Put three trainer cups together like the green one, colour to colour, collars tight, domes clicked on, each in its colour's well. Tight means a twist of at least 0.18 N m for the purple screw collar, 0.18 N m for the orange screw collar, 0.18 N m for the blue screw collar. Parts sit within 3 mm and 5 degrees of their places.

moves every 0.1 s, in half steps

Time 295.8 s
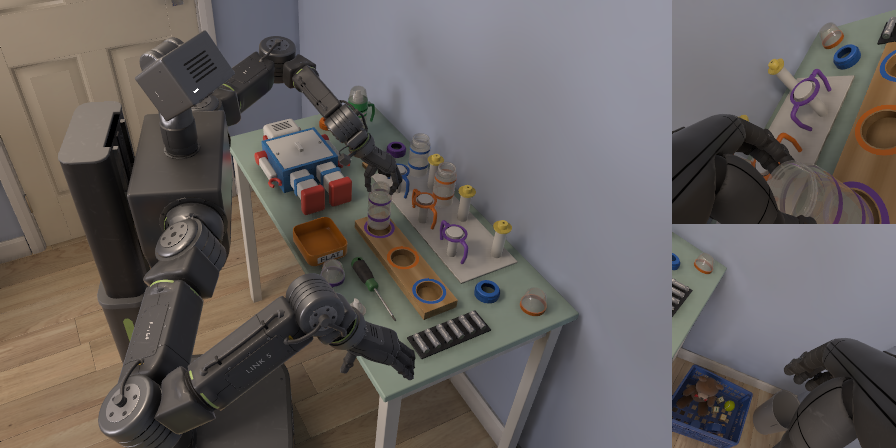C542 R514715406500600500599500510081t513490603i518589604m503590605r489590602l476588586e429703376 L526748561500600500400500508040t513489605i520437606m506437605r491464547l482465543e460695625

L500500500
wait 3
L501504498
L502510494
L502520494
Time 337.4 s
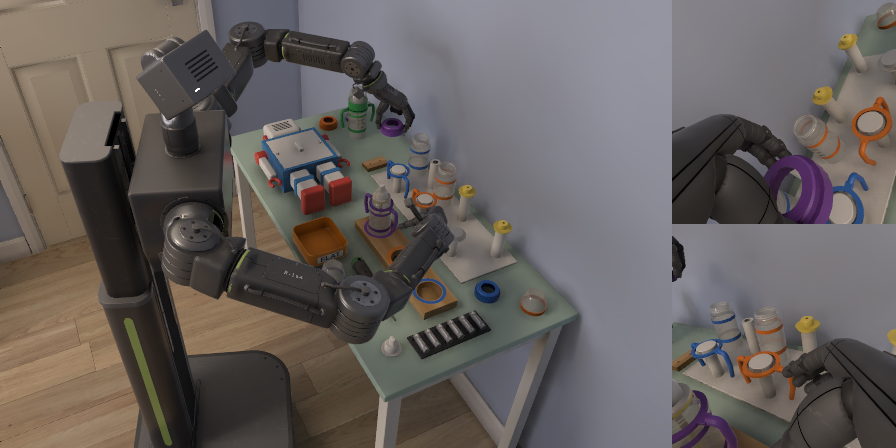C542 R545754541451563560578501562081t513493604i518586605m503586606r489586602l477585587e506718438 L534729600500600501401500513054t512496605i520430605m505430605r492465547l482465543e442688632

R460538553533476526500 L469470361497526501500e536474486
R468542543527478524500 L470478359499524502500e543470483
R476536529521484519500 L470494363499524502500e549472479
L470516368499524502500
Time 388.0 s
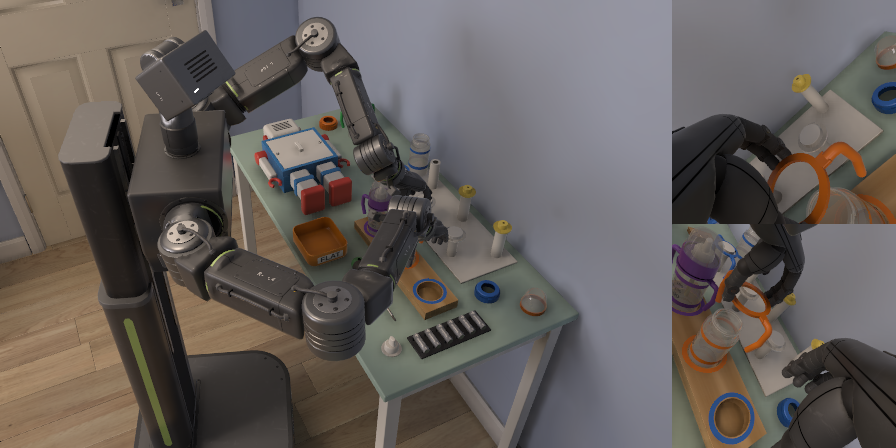C542 R542737495500600500557500583081t513493604i518585605m503585605r489586602l476584588e496689409 L541743533500600500409500458056t513494605i520426605m505426605r492464548l482465543e488664585

L484572496
L492538499
hold
hold
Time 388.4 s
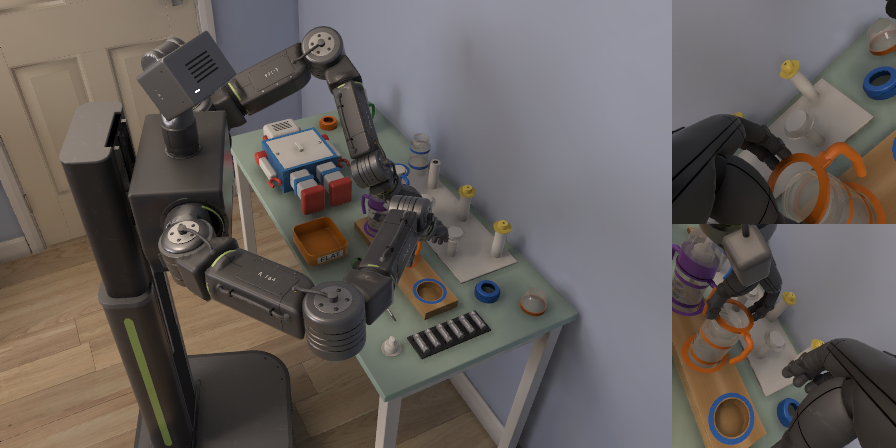C542 R542736495500600500556500583081t513493604i518585605m503585605r489586602l476584588e496689409 L540750533500600500410500457056t513494605i520426605m505426605r492464548l482465543e490669583

hold
hold
L497510501
L497520503
L497528503
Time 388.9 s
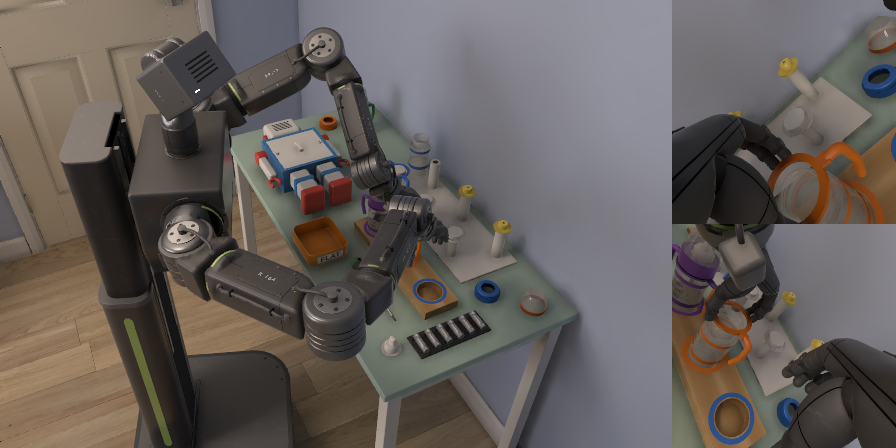C542 R542737495500600500557500583081t513493604i518585605m503585605r489586602l476584588e496689409 L539752533500600500410500457056t513494605i520426605m505426605r492464548l482465543e491670583

L497530503
L497528501
L497522501
L498514499
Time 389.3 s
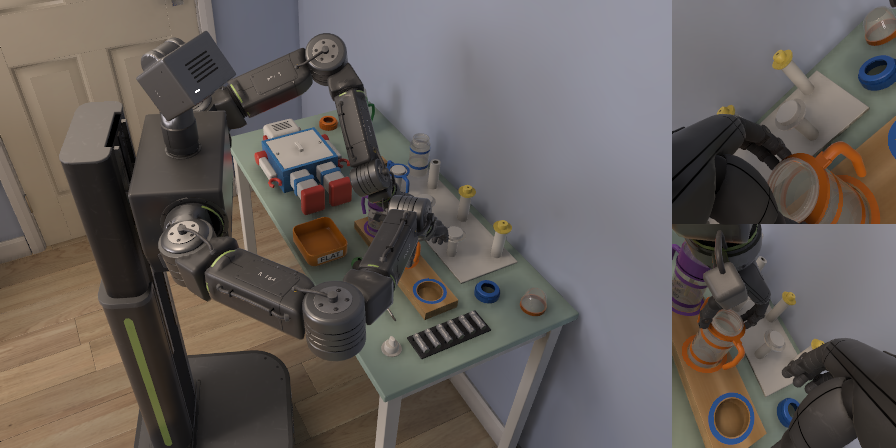C542 R542737495500600500557500583081t513493604i518585605m503585605r489586602l476584588e496689409 L539757533500600500410500457056t513494605i520426605m505426605r492464548l482465543e492673583

L497510501
L497506501
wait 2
L497502501t500493500i499504500m500503500
L497504501t500498500i500501500m500501500
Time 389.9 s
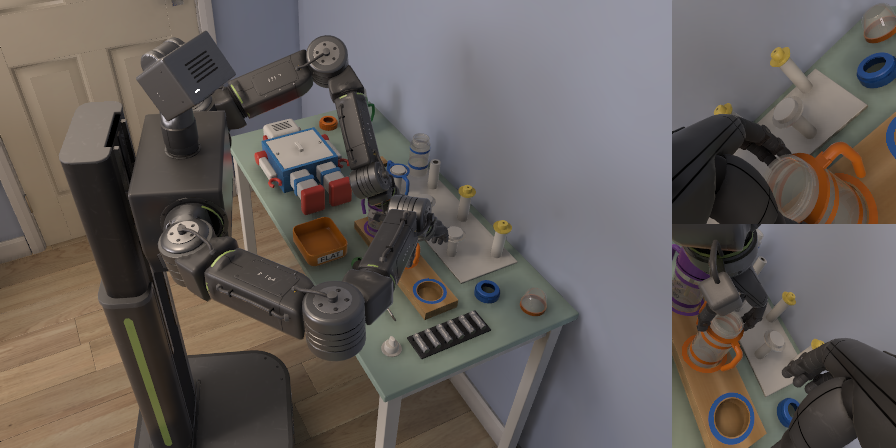C542 R542737495500600500557500583081t513493604i518585605m503585605r489586602l476584588e496689409 L539758533500600500410500457056t513495605i520426605m505426605r492464548l482465543e492674583

L497502501t500501500i500499500m500499500
Lt500501500i500499500
L499498502t500502500i500498500m500498500
L499490502t500502500i500497500m500497500
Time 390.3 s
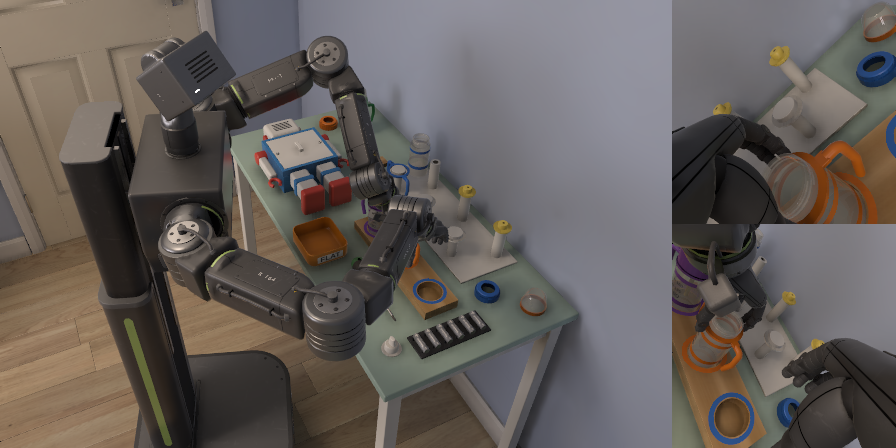C542 R543737495500600500557500583081t513493604i518585605m503585605r489586602l476584588e496689409 L539759533500600500410500457059t513496604i520425605m505425605r492464548l482465543e492674583

L499462502500502500500t500506500i500494500m500494500r500500501l500501501e490474503
L503432503500506500500t500506500i500494500m500494500r500501504e480456512
L517412517500516500500t500505500r500501503l500502504
L537408538500526500500t500496500i500503500m500504500r500502507l501502507
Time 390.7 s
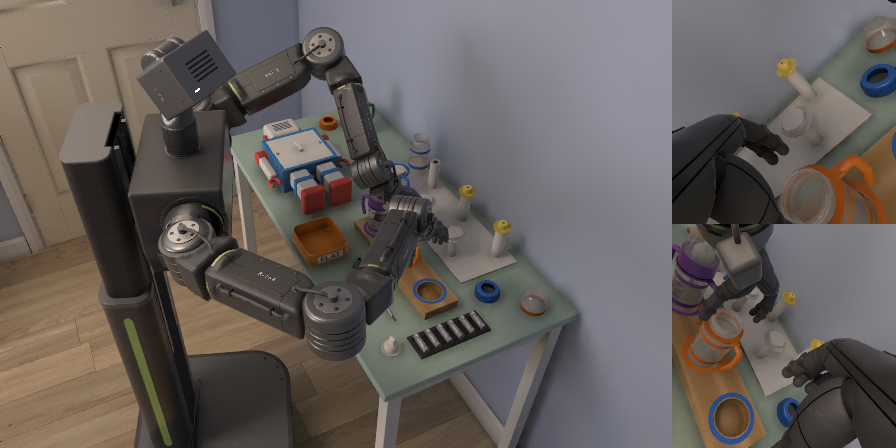C542 R542737495500600500556500583081t513493604i518585605m503585605r489586602l476584588e496689409 L540750534500600500408500460072t513503604i520418605m506418605r492465550l481466544e490668585

L561426563500534500500t500489500i500510500m500510500r500501505l501501506
L582452582500540500500t500488500i500512500m500512500e468520576
L596480594501542498500t500499500i499500500m500501500e479544569
L602502601501542498500t500495500i499502500m500503500r500500499l500500499e489554554
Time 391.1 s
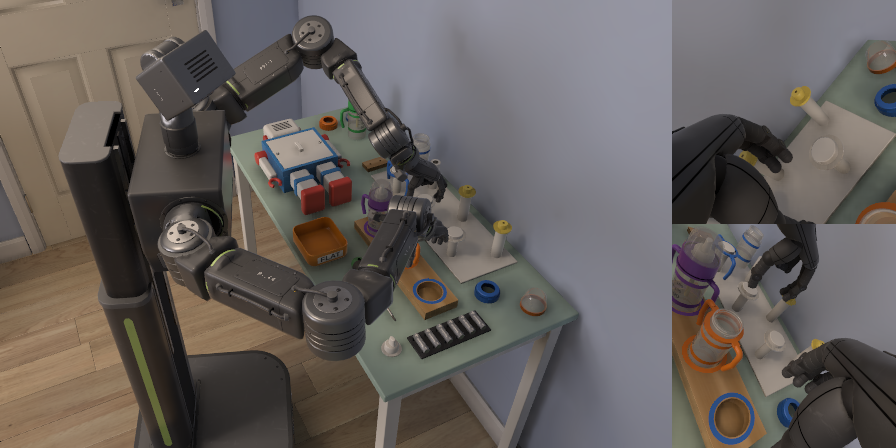C542 R542737495500600500557500583081t513493604i518585605m503585605r489586602l476584588e496689409 L552741545499600500402499480052t513493605i520428606m506428605r492466555l482467550e484669596

L603516603501542498500t500499500i500502500m500503500r499500500l500500499e495554539
L601522604501542498500t500497500m500505500r500500501l500499500
L601526602499542497500t500498500i500504500r500500501l500500501
L600528600499542497500t500496500i500501500
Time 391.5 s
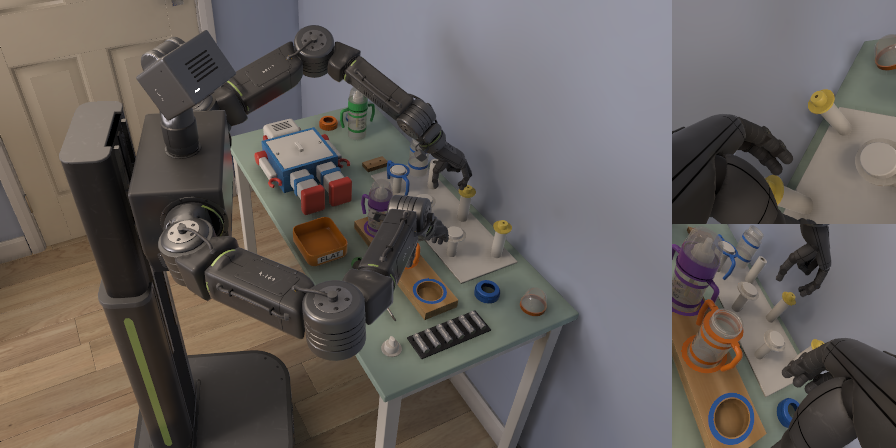C542 R542736495500600500557500582081t513493604i518585605m503585605r489586602l476584588e496689409 L569744562498600500400498504047t513491605i520430606m506432605r492466556l482467550e484678601

L591532590500538496500t500499500i500501500
L575534577501532496500t500498500i500502500m500502500
L547528549501520496500t500500499m500501500
L522518526t500500499i500501500
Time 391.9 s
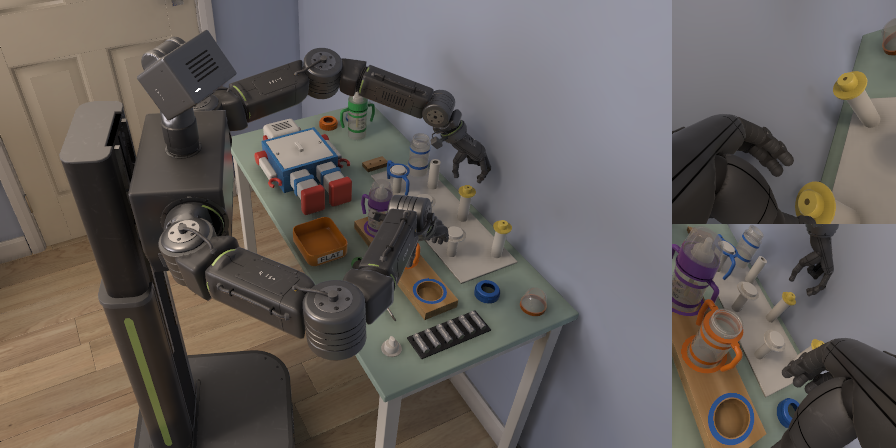C542 R543737496500600500557500582081t513493604i518585605m503585605r489586602l476584588e496689409 L583749575499600500403499523043t513488605i520432606m505433605r492466556l482467550e489691598

Lt500501500m500499500
hold
hold
hold
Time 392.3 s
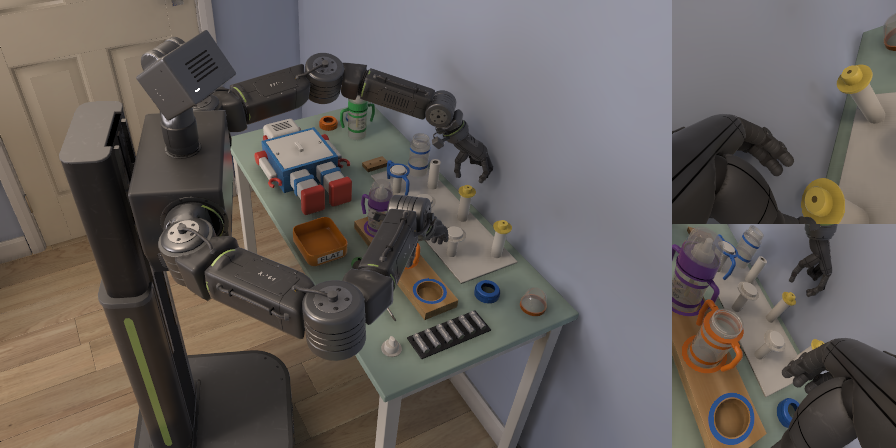C542 R542736495500600500557500583081t513493604i518585605m503585605r489586602l476584588e496689409 L584750576500600500403500524044t513489604i520432606m505432605r492466556l482467550e489692597

L499514497
L499528497t500497500i500503500m500503500
L499534497t500495500i500505500m500505500
L498530499t500495500i500505500m500505500
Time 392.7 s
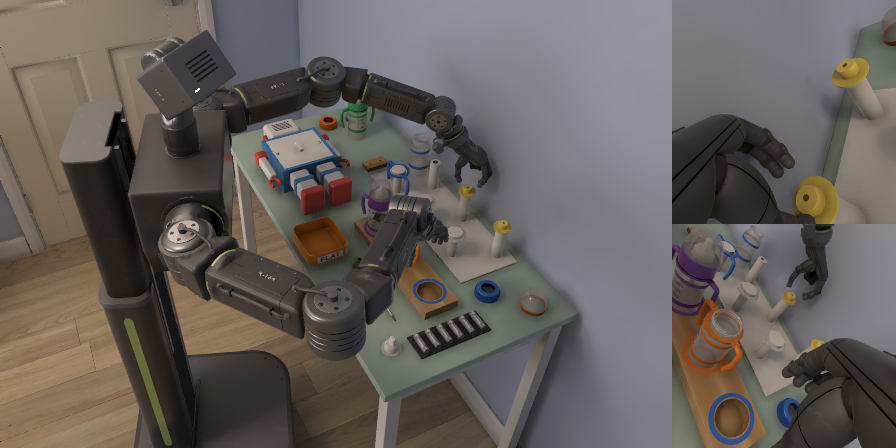C542 R542737495500600500557500583081t513493604i518585605m503585605r489586602l476584588e496689409 L584754576500600500403500524038t513486605i520436606m505436605r492466556l482467550e490695597

L498528499500502500500t500495500i500506500m500505500
L496526499t500496500i500506500m500505500
L496520499t500496500i500506500m500505500
L496514499t500496500i500506500m500505500
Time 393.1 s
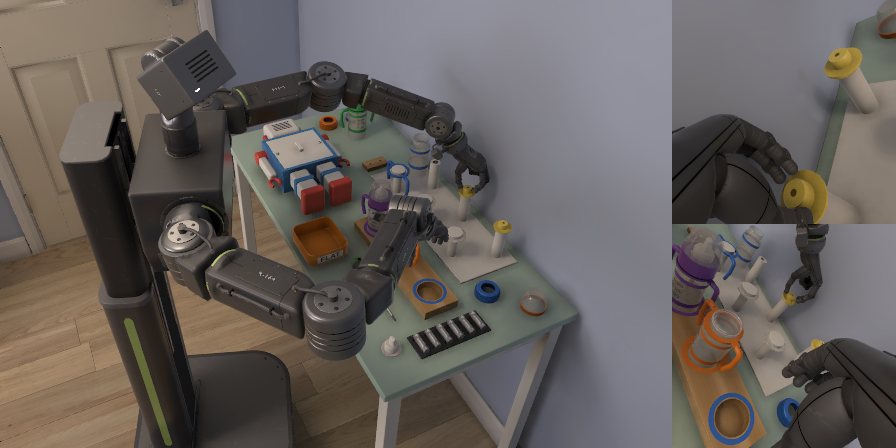C542 R542737495500600500556500583081t513493604i518585605m503585605r489586602l476584588e496689409 L584758576500600500403500525026t513481605i520443606m505442605r492466556l482467550e490697596

Lt500496500i500506500m500505500
Lt500496500i500506500m500505500
Lt500495500i500506500m500506500
L497500501t500500499i500501500m500506500
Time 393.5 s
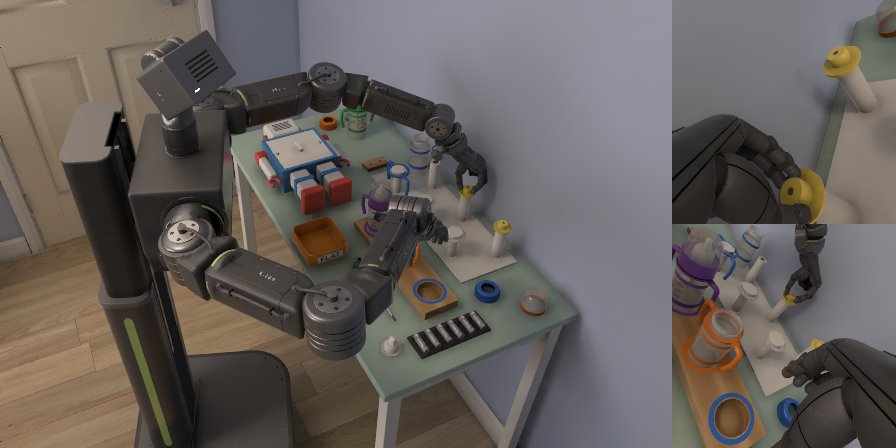C542 R542736495500600500557500583081t513493604i518585605m503585605r489586602l476584588e496689409 L584758575500600500403500525019t513479605i520448606m506447606r492466556l482467550e490698596

Lt500498499i500503499m500501499
Lt501492498i499505498m500502498r500500499l500500499
Lt501486497i499506498m500503498r500500497l501500498
L496482499500504500500t501484496i499507498m499505498
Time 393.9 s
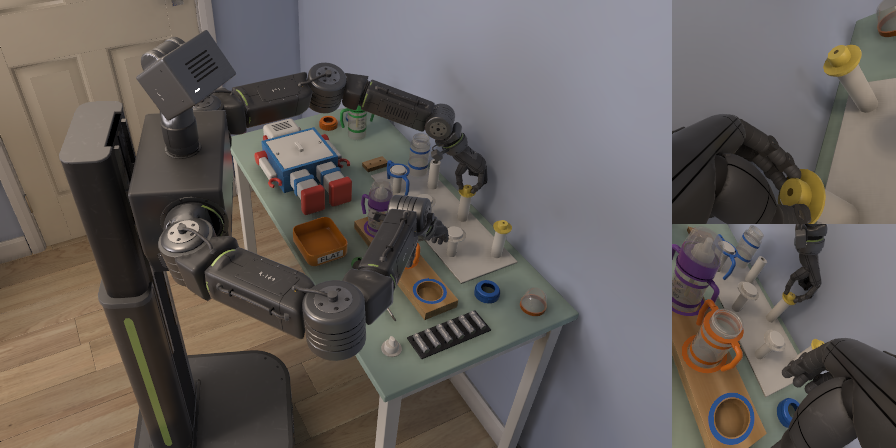C542 R542737495500600500557500583081t513493604i518585605m503585605r489586602l476584588e496689409 L584759576500600500403500525018t512479604i520449606m506448605r492466554l482467549e490698596

Re501500503 L496450499500510500500l501500498e500480500
L496418499500518500500t502486497r500500498l501500498e500468500
L496396499500522500500t502487497r500500498e499462497
L494388498500524500500i498508497r500500498l500500498e502464494
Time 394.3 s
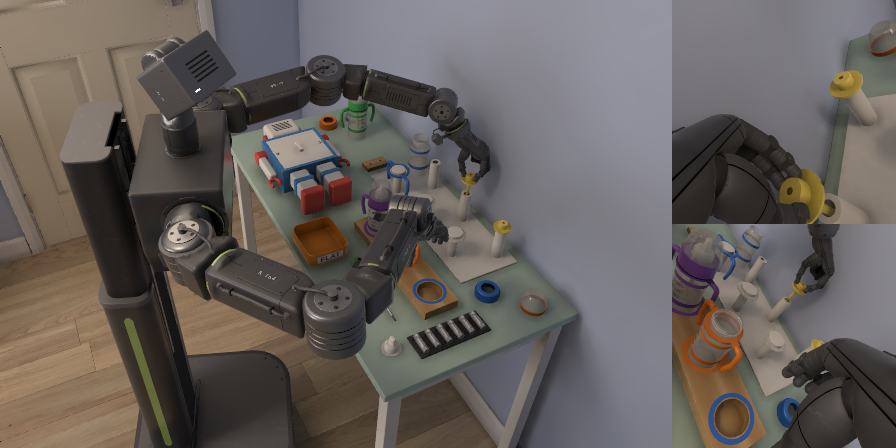C542 R542737495500600500557500583081t513493604i518585605m503585605r489586602l476584588e496689409 L584746576500600501406500534017t512478604i521448606m505448605r492466552l483467547e490693597

L493388497500526500500e502462490
L479392483500526500500r500500498l500500498
L459400462498528499500
L434416439500530500500
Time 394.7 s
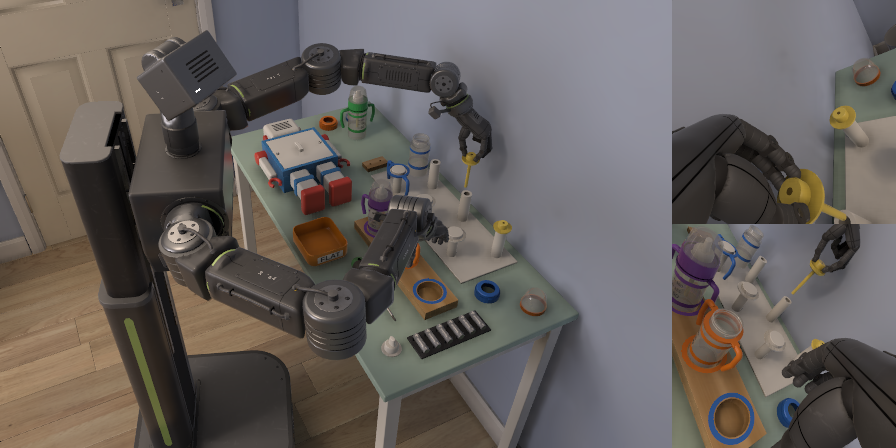C542 R543737495500600500556500583081t513493604i518585605m503585605r489586602l476584588e496689409 L581729572500600500412500548017t512478604i520449606m505448605r492467550l482467545e488686598

L415436421500532500500r500499498l500499499
L402454410499532502500
L396468403499532502500e468470532
L393478400499532502500
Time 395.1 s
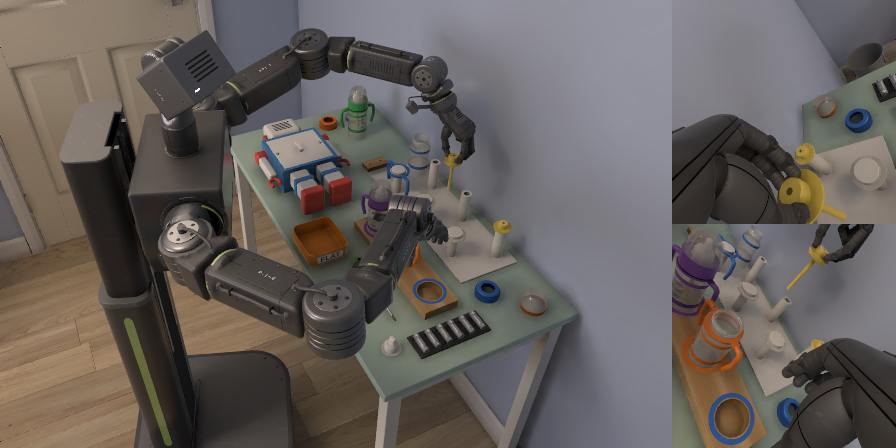C542 R542737495500600500556500583081t513493604i518585605m503585605r489586602l476584588e496689409 L566721558501600501422500563017t512478604i520449606m505448605r492466548l482466544e482680605

L391484399499532502500r500499499l500499499
L391494399499532502500
L391502399499532502500
L401518407497532501500e497498503
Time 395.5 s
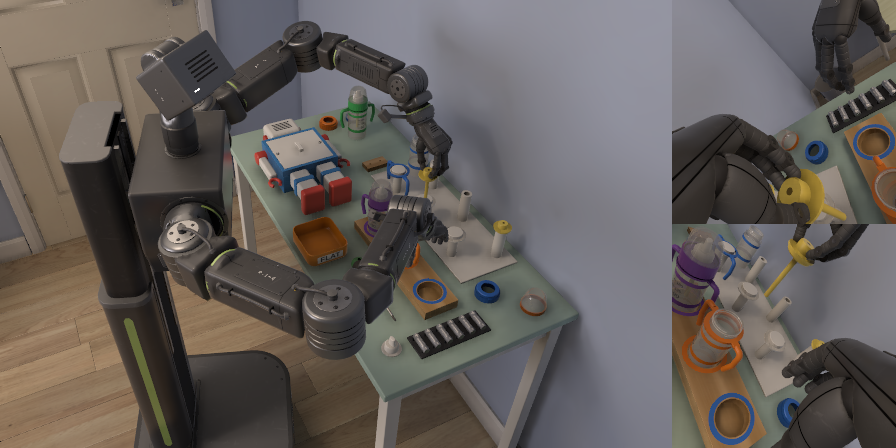C542 R542737495500600500556500583081t513493604i518585605m503585605r489586602l476584588e496689409 L549721541501600501435500576017t512478604i520449606m505448605r492465547l482465543e478677608

L416538424497530501500r499499499e502506501
L440564446497528501500
L463588468499526502500
L482600486499526502500
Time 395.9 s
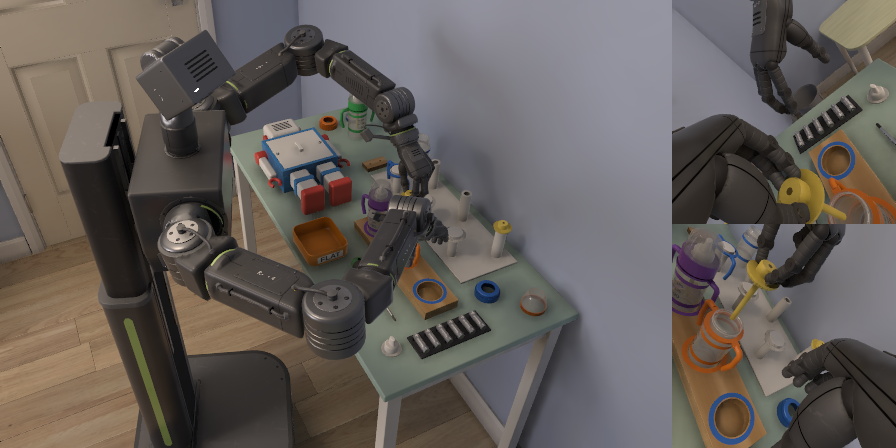C542 R542737495500600500557500583081t513493604i518585605m503585605r489586602l476584588e496688409 L540731533500600500448500585017t512478604i520449606m505448605r491464547l482465543e479680608

L493604495499524502500
L496584499500520500500
L496552499e508528497
Le503512499
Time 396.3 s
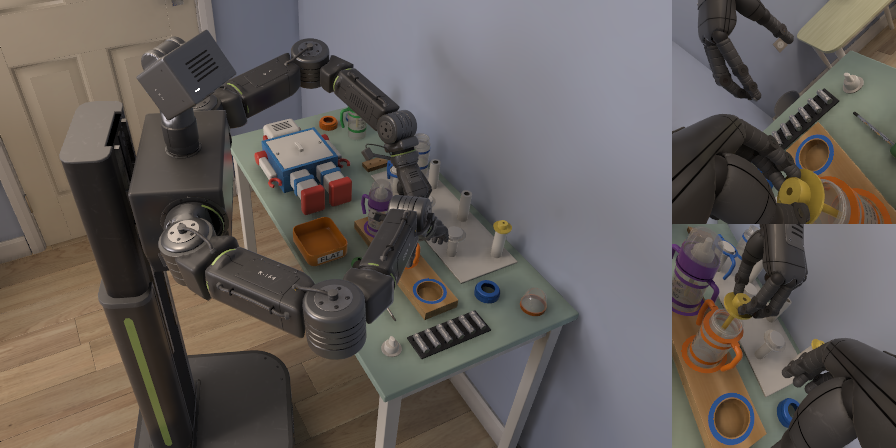C542 R543737496500600500556500583081t513493604i518585605m503585605r489586602l476584588e496688409 L540744532500600500457500590017t512478604i520449606m505448605r491464547l482465543e481688608

hold
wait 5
L498498499
hold
hold
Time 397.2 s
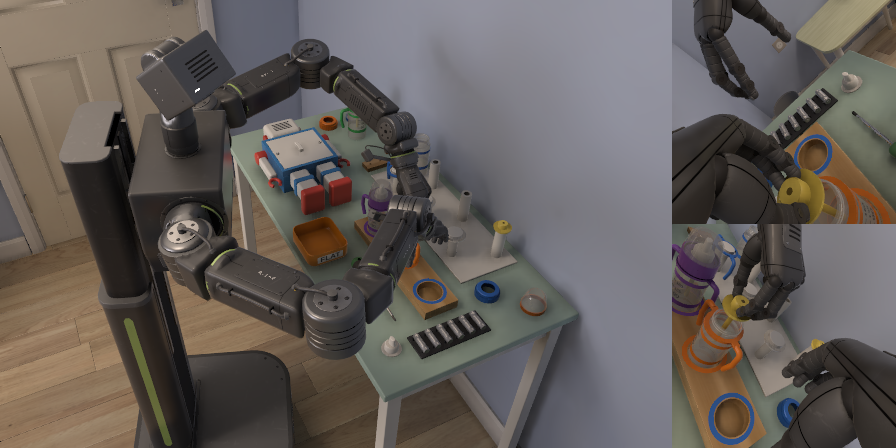C542 R542737495500600500557500583081t513493604i518585605m503585605r489586602l476584588e496689409 L540744532500600500457500590017t512478604i520449606m505448605r491464547l482465543e481688608

L498508499
L497518501
L497526501
L497524501
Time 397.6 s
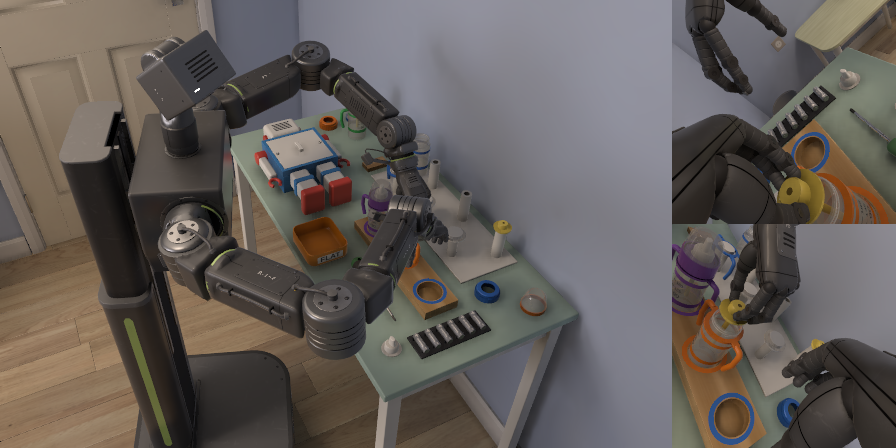C542 R542737495500600500557500583081t513493604i518585605m503585605r489586602l476584588e496689409 L540747532500600501457500590017t512478604i520449606m505448605r491464547l482465543e481690608

L498520499
L498518499
L498514499
L498510499
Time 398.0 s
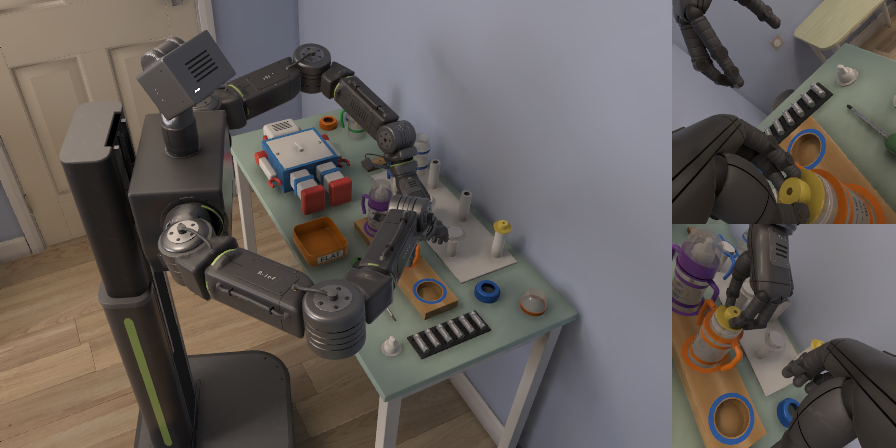C542 R542737495500600500557500583081t513493604i518585605m503585605r489586602l476584588e496689409 L540750532500600500457500590017t512478604i520449606m505448605r491464547l482465543e482691607

hold
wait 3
L497500501t501493499i499504499m500503499
L497502501t499500500i500501500m500501500
Lt500501500i500499500m500499500
